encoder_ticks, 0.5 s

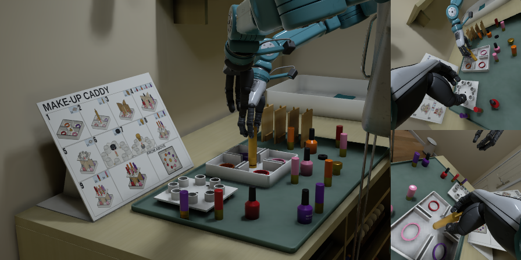R joints 69 17 -98 68 105 -41 -54, 457 -2 125, 1 0 -100, -1 100 0, 28, tips 15 25 124, 23 69 126, 6 69 125. L joints 66 82 -84 130 69 -41 8, 356 259 258, 0 0 -100, -71 71 0, 35, tips 15 -22 124, 24 -72 125, 6 -72 125. Torso joints 468. Base. Camera -208 1301 562, 52 -80 -28, -84 -54 -2
2831,2240,936,2819,3243,1576,1435,28,15,25,124,23,69,126,6,69,125,2800,2977,1091,3532,2835,1586,2139,35,15,-22,124,24,-72,125,6,-72,125,468,0,0,2048

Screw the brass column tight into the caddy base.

2808,2020,1052,2391,3320,1178,847,29,15,25,124,23,68,126,6,69,126,2801,2977,1092,3534,2835,1584,2141,35,15,-22,124,24,-72,125,6,-71,125,468,0,0,2048
